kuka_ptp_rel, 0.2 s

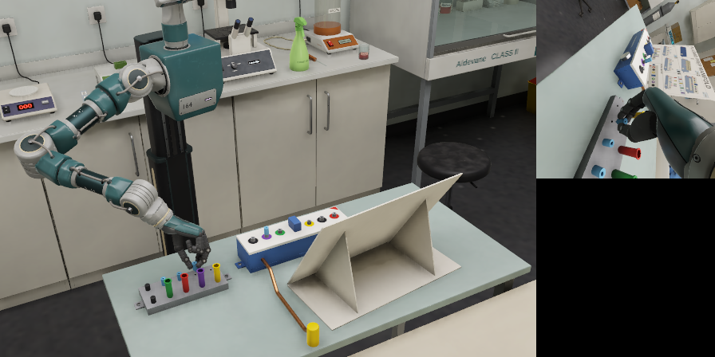R joints 28 72 -44 107 86 -41 -59, 502 -272 57, 36 -12 -92, 31 95 0, 5, tips 15 36 124, 24 55 126, 6 57 125, -10 40 61, -21 39 55. Torso joints 749. Base. Camera 1572 -826 968, -70 52 -49, 62 79 -4

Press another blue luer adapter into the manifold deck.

PTP_REL {A1 5.81, A2 -2.69, A3 0.24, A4 -0.32, A5 3.97, A6 -8.70, A7 -3.58}
GRIP(0.0)
SET_ring({ring_x 0.0, ring_y 0.0, ring_z -1.4})
SET_little({little_x -0.5, little_y 0.0, little_z -1.3})
